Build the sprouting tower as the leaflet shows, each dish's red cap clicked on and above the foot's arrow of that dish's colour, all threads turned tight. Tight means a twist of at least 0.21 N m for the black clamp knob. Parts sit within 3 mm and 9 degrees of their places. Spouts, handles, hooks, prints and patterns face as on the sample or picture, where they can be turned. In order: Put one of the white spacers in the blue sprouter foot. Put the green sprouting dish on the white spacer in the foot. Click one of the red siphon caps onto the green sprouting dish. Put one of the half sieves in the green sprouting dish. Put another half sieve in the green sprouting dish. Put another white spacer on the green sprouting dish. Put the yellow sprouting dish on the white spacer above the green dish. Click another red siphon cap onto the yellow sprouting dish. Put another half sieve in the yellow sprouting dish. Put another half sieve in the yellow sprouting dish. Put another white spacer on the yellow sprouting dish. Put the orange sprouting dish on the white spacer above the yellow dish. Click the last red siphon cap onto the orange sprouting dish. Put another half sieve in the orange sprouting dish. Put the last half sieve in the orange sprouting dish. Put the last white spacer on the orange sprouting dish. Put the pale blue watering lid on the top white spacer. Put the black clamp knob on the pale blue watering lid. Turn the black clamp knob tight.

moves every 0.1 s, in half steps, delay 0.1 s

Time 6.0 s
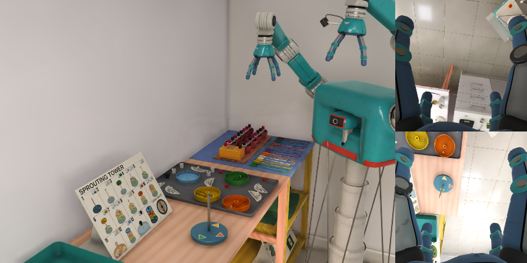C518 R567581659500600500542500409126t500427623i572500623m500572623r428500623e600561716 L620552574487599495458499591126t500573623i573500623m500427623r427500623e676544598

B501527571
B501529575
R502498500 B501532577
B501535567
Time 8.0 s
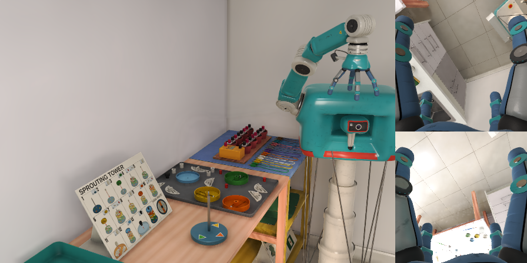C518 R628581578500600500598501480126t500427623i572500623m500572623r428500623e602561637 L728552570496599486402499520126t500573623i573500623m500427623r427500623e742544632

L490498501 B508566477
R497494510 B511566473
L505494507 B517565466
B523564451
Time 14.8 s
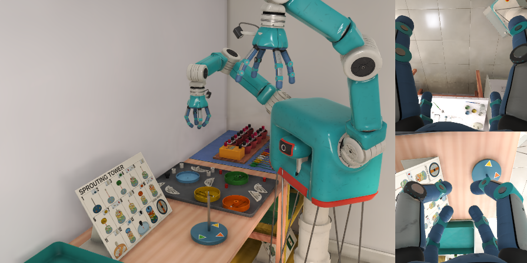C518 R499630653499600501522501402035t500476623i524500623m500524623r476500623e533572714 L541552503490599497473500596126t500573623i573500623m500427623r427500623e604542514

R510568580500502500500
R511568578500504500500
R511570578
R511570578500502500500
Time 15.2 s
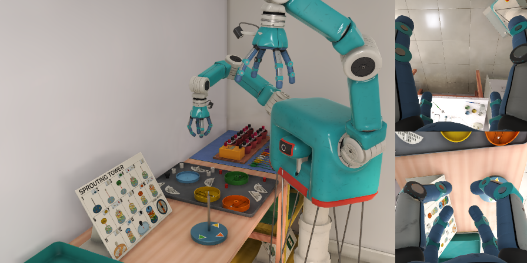C518 R501645670499600501520501402035t500476623i524500623m500524623r476500623e541582728 L541552503490599497473500596126t500573623i573500623m500427623r427500623e604542514

R510568580
R510568580500502500500
R510570580500504500500
R511568578500504500500
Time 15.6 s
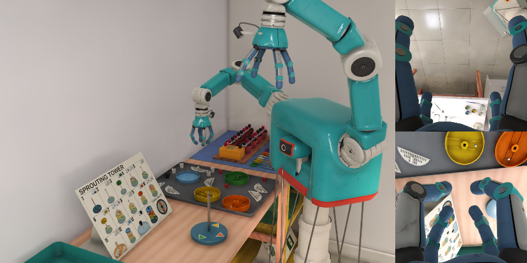C518 R503661688499600501518501402035t500476623i524500623m500524623r476500623e550590738 L541552503490599497473500596126t500573623i573500623m500427623r427500623e604542514

R511568578
R510570580500502500500
R508568582500504500500
R510568580
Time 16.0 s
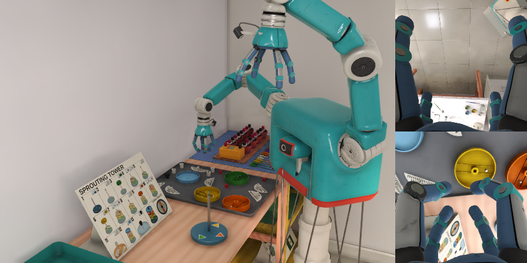C518 R505677705499600500516500401035t500476623i524500623m500524623r476500623e559595744 L541552503490599497473500596126t500573623i573500623m500427623r427500623e604542514

R511568578500502500500
R508568580500502500500
R508568580500504500500
R510568580
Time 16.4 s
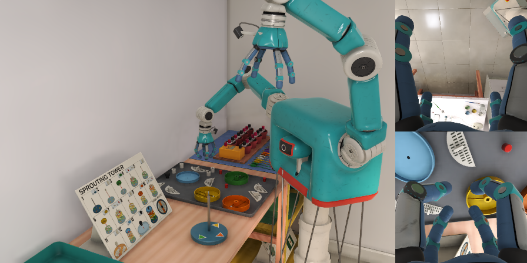C518 R507693723500600500514500401035t500476623i524500623m500524623r476500623e562597746 L541552503490599497473500596126t500573623i573500623m500427623r427500623e604542514

R510566580502502500500
R509566578502504500500
R509566576
R508560572500502500500
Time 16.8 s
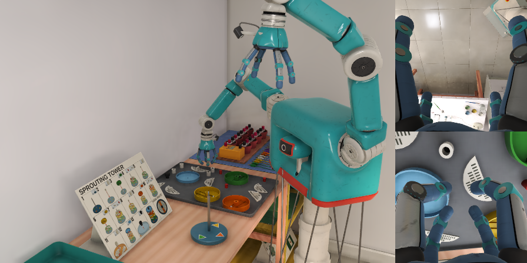C518 R509708740500600500512500401035t500476623i524500623m500524623r476500623e558599745 L541552503490599497473500596126t500573623i573500623m500427623r427500623e604542514

R506544555 L502498500
R503526535e492522501
R502510516
hold
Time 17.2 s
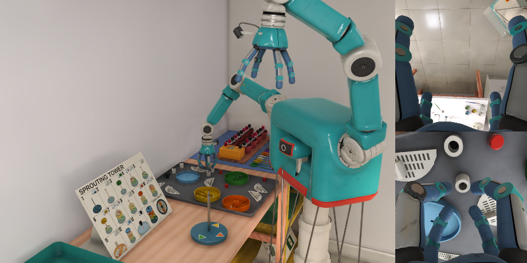C518 R511717750501600500511500401035t500476623i524500623m500524623r476500623e553604744 L541552503490599497473500596126t500573623i573500623m500427623r427500623e604542514

hold
R500498498
hold
hold
R500498498
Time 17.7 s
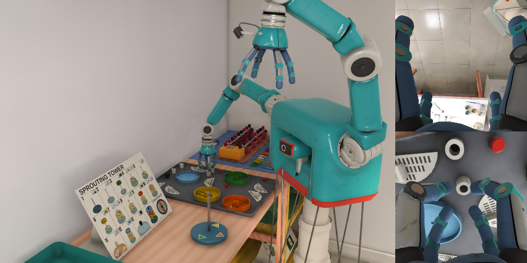C518 R510717750501600500511500401035t500476623i524500623m500524623r476500623e553605744 L541552503490599497473500596126t500573623i573500623m500427623r427500623e604542515

R501500496
hold
hold
hold
R502508500
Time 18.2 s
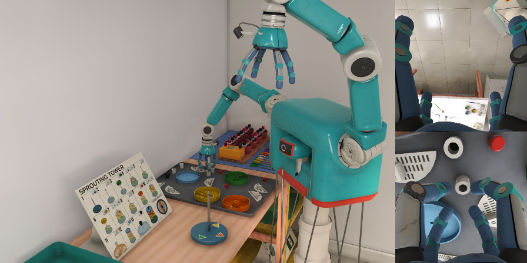C518 R510718750501600500511500401035t500476623i524500623m500524623r476500623e553605744 L541552503490599497473500596126t500573623i573500623m500427623r427500623e604542515

R504520501500502502500
R504528501
R504528501
R500526500
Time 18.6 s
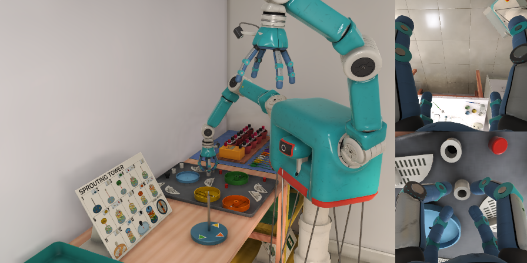C518 R511722750500600500510500401035t500476623i524500623m500524623r476500623e551607744 L541552503490599497473500596126t500573623i573500623m500427623r427500623e604542515

R500520500
R502510500
hold
hold
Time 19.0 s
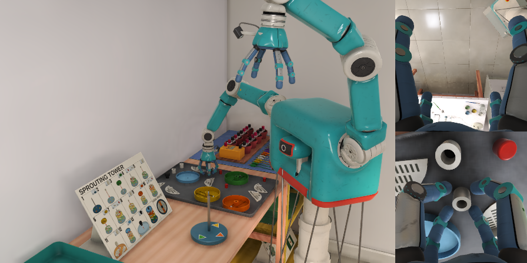C518 R511726750500600500510500401035t500476623i524500623m500524623r476500623e549611743 L541552503490599497473500596126t500573623i573500623m500427623r427500623e604542515

R500498500t500504500i496500500m500496500r504500500
Ri495500500m500495500r505500500
Rt500504500m500495500
Rt500504500i495500500m500495500r505500500
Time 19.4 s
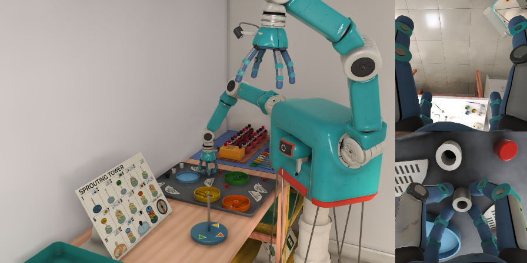C518 R511727750500600500510500401028t500479623i521500623m500520623r479500623e548611743 L541552503490599497473500596126t500573623i573500623m500427623r427500623e604542515

Rt500504500i495500500m500495500r505500500
Rt500504500i495500500m500495500r505500500
Rt500504500i495500500m500495500r505500500
Rt500505500i495500500m500495500r505500500
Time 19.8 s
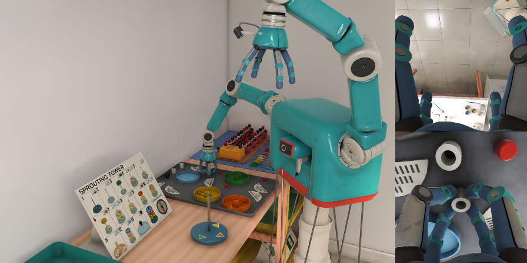C518 R511727750500600500510500401019t500483623i516500623m500516624r484500623e548611743 L541552503490599497473500596126t500573623i573500623m500427623r427500623e604542515

Rt500503499i495500498m500495498r505500498
Rt500506496i489500494m500489494r511500494
Rt500510494i483500490m500483490r517500490
Rt500511494
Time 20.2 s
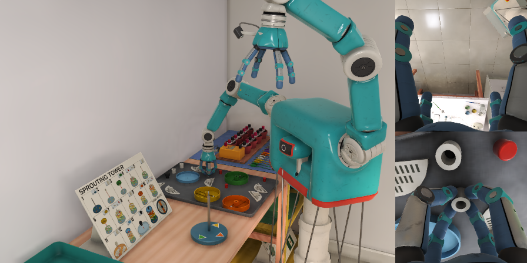C518 R511727750500600500510500401016t500485623i515500623m500514623r485500623e548611743 L541552503490599497473500596126t500573623i573500623m500427623r427500623e604542515

Rr515500491
Rt500510495
hold
hold
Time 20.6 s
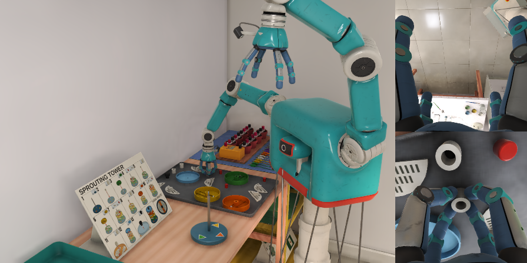C518 R511727750500600500510500401016t500485623i514500623m500514623r486500623e548611743 L541552503490599497473500596126t500573623i573500623m500427623r427500623e604542515

R502482500
R502466498
R501446490
R502436474
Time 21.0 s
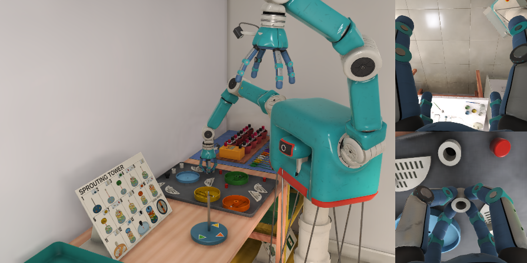C518 R511722749500600500510500401016t500485623i514500623m500514623r486500622e550608744 L541552503490599497473500596126t500573623i573500623m500427623r427500623e604542515

R500442443
R498458417
R498466403498500498500
R499466397
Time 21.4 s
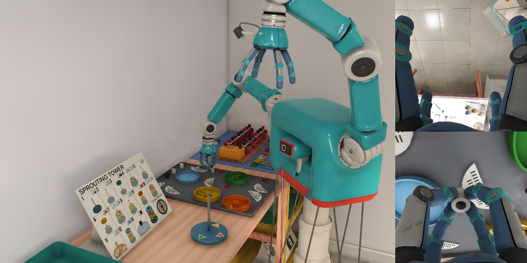C518 R511711736500600500511500401016t500485623i514500623m500514623r486500622e557602745 L541552503490599497473500596126t500573623i573500623m500427623r427500623e604542515

R499466399
R499466397
R499466397e470498485
R499466397e459496478
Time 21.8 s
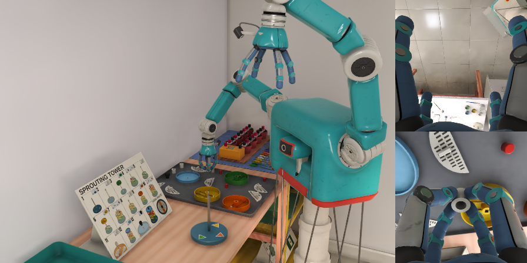C518 R510704713500600500511500401016t500485623i514500623m500514623r486500622e555601744 L541552503490599497473500596126t500573623i573500623m500427623r427500623e604542515

R497466396e455496475
R499466397
R499466397500500498500
R497466396
